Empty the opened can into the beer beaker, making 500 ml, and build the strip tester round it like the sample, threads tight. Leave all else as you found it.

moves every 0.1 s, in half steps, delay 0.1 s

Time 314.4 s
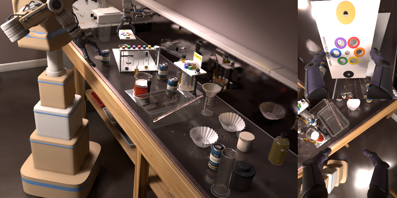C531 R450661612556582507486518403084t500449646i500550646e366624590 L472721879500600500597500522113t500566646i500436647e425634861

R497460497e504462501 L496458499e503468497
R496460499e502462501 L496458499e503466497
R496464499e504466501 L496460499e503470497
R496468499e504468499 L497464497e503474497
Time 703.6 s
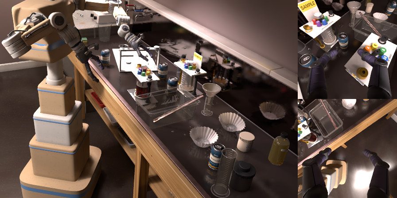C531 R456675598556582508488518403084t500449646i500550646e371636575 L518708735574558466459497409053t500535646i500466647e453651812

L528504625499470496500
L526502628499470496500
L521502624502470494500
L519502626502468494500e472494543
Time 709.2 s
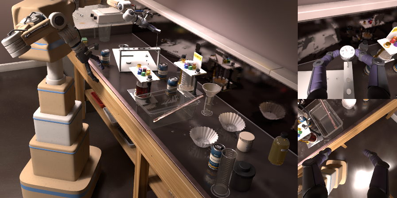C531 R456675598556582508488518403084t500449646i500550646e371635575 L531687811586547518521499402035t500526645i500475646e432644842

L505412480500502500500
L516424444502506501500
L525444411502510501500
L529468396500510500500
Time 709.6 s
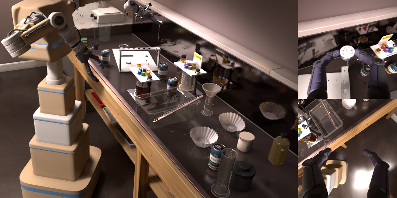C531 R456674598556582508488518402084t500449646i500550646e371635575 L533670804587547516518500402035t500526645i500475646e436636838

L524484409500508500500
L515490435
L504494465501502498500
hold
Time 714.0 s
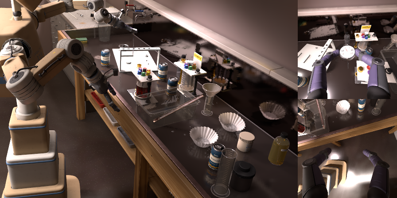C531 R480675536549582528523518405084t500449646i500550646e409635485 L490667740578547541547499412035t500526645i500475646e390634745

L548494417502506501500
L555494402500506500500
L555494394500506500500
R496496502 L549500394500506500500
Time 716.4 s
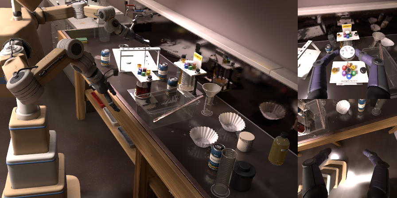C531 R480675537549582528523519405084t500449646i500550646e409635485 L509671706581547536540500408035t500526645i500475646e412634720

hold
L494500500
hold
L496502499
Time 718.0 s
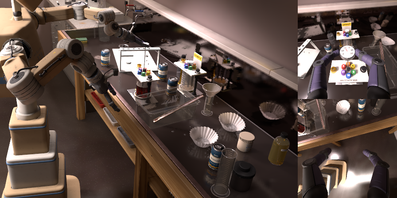C531 R480675537549582528523518405084t500449646i500550646e409635485 L509675705581547536540500408035t500526645i500475646e412636720

L496500502
L496506502
L497514503
L497520503
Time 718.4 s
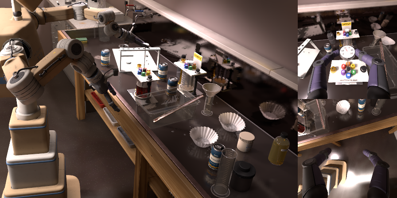C531 R480675537549582528523519405084t500449646i500550646e409635485 L509677705581547535540500408035t500526645i500475646e412637720

L496532505
L496542505
L497554503
L497562503
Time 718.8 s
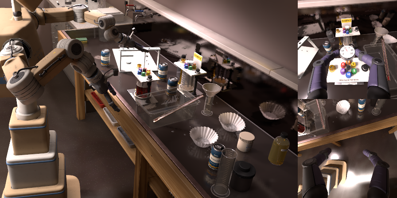C531 R480675537549582528523518405084t500449646i500550646e409635485 L509686706581547536540500408035t500526645i500475646e412641720

L496568502
L496568502
L494570500
L494568500
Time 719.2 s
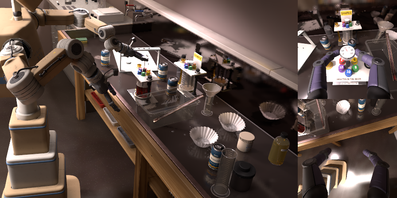C531 R480675537549582528523518405084t500449646i500550646e409635485 L509700706581547536540500409035t500526645i500475646e412646720

L496560502
L496550502
L496532502
L496518502
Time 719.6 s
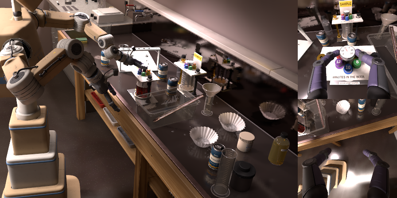C531 R480675537549582528523518405084t500449646i500550646e409635485 L509712706581547536540500408035t500526645i500475646e412652717

L496508502
L497504500
hold
hold
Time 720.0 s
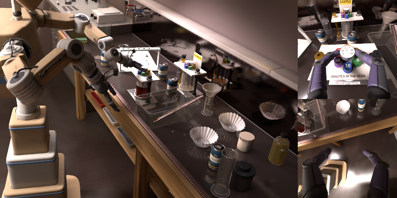C531 R480675537549582528523518405084t500449646i500550646e409635485 L509714705581547536540500408035t500526645i500475646e413654716

hold
Lt500491498i500513497
Lt500500501i500501500
Lt500502500i500498500
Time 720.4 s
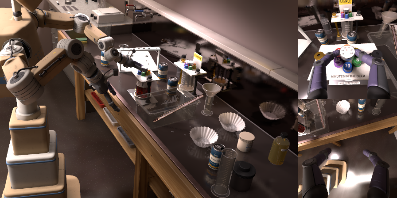C531 R480675537549582528523519405084t500449646i500550646e409635485 L509714705581547535540500408036t500527646i500474646e413654716

Lt500504500i500496500
Lt500506499i500493500
Lt500507500i500493500
Lt500504500i500495500
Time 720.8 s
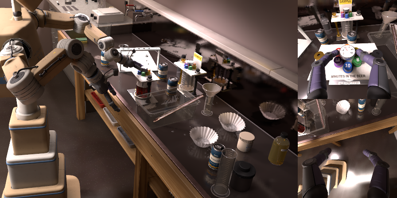C531 R480675537549582528523518405084t500449646i500550646e409635485 L509715706581547535540500408049t500533646i500468646e413654716

Li500498500
L496492502
L497486503
L497474503
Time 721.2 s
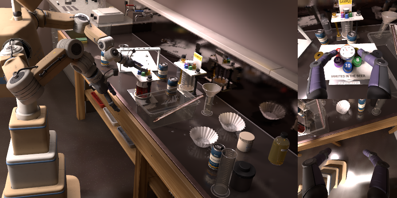C531 R480675537549582528523519405084t500449646i500550646e409635485 L509714706581547536540500408052t500535646i500466646e412653717

L496462502
L496462502
L496470502
L497480503
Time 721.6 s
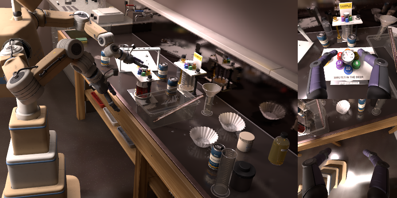C531 R480675537549582528523519405084t500449646i500550646e409635485 L509708706581547535540500408052t500535646i500466646e412651718

hold
hold
hold
hold
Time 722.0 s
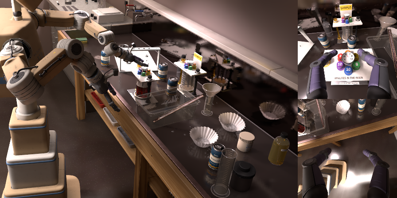C531 R480675537549582528523519405084t500449646i500550646e409635485 L509706706581547535540500408052t500535646i500466646e412649719

hold
L497498500
hold
hold
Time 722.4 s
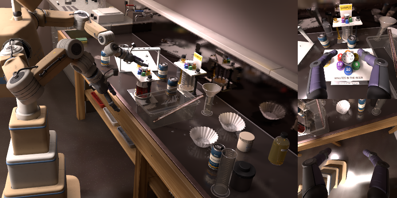C531 R480675537549582528523518405084t500449646i500550646e409635485 L509706706581547535540500408052t500535646i500466646e412650718

hold
L497484500t500512500i500488500
L494466500t500514500i500486500
L484442500
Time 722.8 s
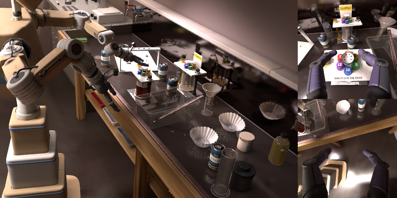C531 R480675537549582528523519405084t500449646i500550646e409635485 L509703705581547535540500408069t500544646i500458647e412648719

L467428498t500505500
L437440493e484494534
L414460492e481512534
L422478496
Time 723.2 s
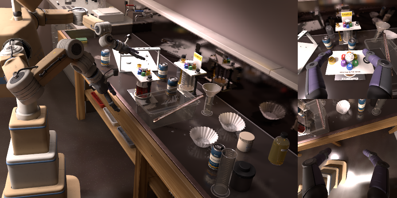C531 R480675537549582528524519405084t500449646i500550646e409635485 L500692704581547535540500408079t500549646i500453646e410645724

L440486496
L451490492500500500500e502504494
L454488489e516448482
L457490495e518406473
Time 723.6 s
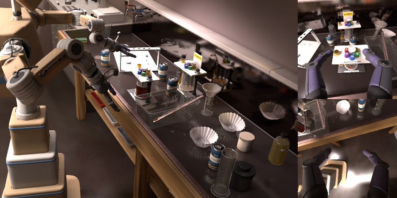C531 R480675537549582528523519405084t500449646i500550646e409635485 L488690702582546534539499408080t500549646i500452646e408648727

L461490503e516406469
L475494505500496503500e507442477
L488498505
hold
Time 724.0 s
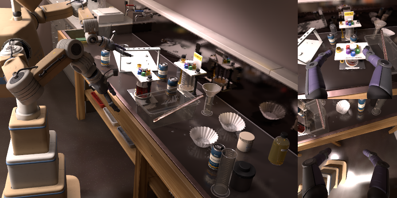C531 R480675536549582528523519405084t500449646i500550646e409635485 L482688702581547535540500408080t500549646i500452646e410631722

hold
hold
hold
hold
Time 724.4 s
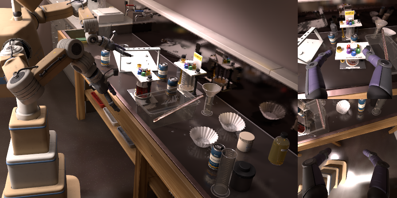C531 R480675537549582528523518405084t500449646i500550646e409635485 L482689703581547535540500408080t500549646i500452646e410631722

hold
hold
hold
hold
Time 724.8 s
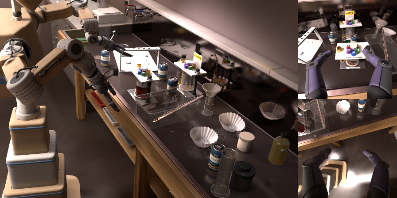C531 R480675537549582528523518405084t500449646i500550646e409635485 L482689702581547535540500408080t500549646i500452646e410631722

hold
hold
hold
hold
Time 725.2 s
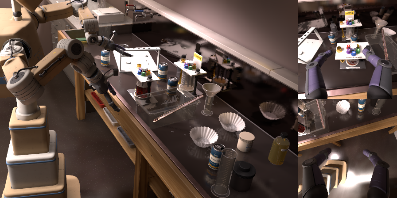C531 R480675537549582528523518405084t500449646i500550646e409635485 L482689702581547535540500408080t500549646i500452646e410631722

hold
hold
hold
hold
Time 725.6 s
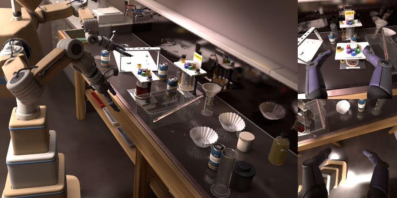C531 R480675537549582528523519405084t500449646i500550646e409635485 L482689702581547535540500408080t500549646i500452646e410631722

done
